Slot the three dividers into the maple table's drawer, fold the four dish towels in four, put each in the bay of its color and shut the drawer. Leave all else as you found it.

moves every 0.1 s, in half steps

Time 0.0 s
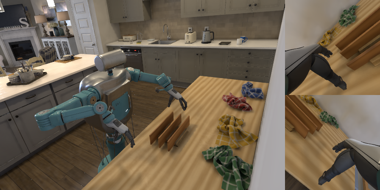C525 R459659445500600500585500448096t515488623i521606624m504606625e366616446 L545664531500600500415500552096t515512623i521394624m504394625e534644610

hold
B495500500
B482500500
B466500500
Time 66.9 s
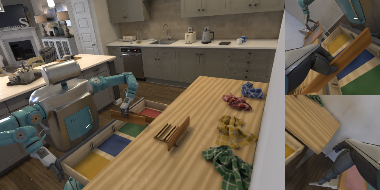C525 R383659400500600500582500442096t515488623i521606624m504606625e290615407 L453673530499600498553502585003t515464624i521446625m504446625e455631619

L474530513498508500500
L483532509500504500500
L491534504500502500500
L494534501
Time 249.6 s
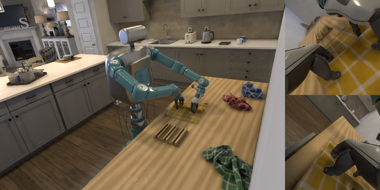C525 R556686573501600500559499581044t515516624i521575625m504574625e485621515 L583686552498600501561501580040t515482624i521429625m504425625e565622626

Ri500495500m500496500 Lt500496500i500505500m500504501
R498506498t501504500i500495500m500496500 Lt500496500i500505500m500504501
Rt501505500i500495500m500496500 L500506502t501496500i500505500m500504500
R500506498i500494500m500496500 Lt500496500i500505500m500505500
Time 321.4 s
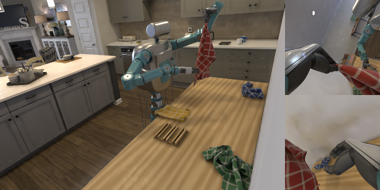C525 R586613575572525565567500426040t515520624i521575625m504574626e466612546 L618535616475573437575556535000t514463626i517449626m503452626e628570685

hold
hold
hold
hold
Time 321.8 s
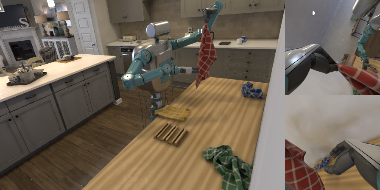C525 R586613575572525565567500426040t515520624i521575625m504574626e466612546 L618535616475573437575556535000t514463626i517449626m503452626e628570685

hold
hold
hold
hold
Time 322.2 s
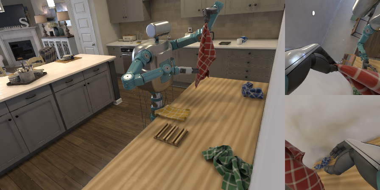C525 R586613575572525565567500426040t515520624i521575625m504574626e466612546 L618535616475573437575556535000t514463626i517449626m503452626e628570685

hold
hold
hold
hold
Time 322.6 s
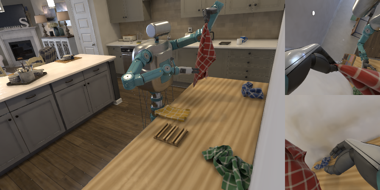C525 R586613575572525565567500426040t515520624i521575625m504574626e466612546 L618535616475573437575556535000t514463626i517449626m503452626e628570685

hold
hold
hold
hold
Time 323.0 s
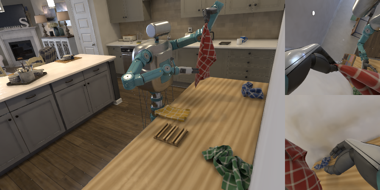C525 R586613575572525565567500426040t515520624i521575625m504574626e466612546 L618535616475573437575556535000t514463626i517449626m503452626e628570685

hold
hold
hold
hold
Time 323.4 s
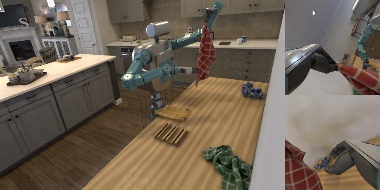C525 R586613575572525565567500426040t515520624i521575625m504574626e466612546 L618535616475573437575556535000t514463626i517449626m503452626e628570685

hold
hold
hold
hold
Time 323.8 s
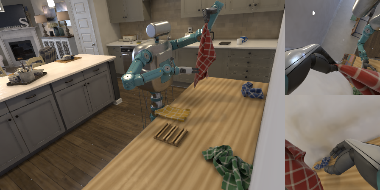C525 R586613575572525565567500426040t515520624i521575625m504574626e466612546 L618535616475573437575556535000t514463626i517449626m503452626e628570685

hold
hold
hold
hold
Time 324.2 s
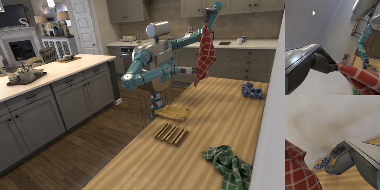C525 R586613575572525565567500426040t515520624i521575625m504574626e466612546 L618535616475573437575556535000t514463626i517449626m503452626e628570685

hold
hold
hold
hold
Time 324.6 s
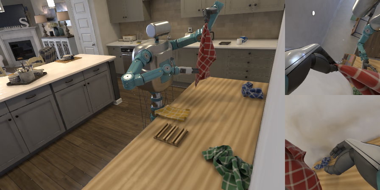C525 R586613575572525565567500426040t515520624i521575625m504574626e466612546 L618535616475573437575556535000t514463626i517449626m503452626e628570685

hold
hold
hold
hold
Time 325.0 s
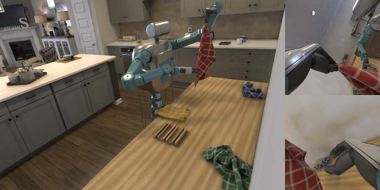C525 R586613575572525565567500426040t515520624i521575625m504574626e466612546 L618535616475573437575556535000t514463626i517449626m503452626e628570685

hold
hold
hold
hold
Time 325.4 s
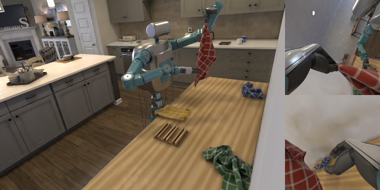C525 R586613575572525565567500426040t515520624i521575625m504574626e466612546 L618535616475573437575556535000t514463626i517449626m503452626e628570685

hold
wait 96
R502498500 L502500500500498500500
R506496501500502498500 L504500497500494500500e504500509
R513492504500506498500 L509500494500490500500e505500513
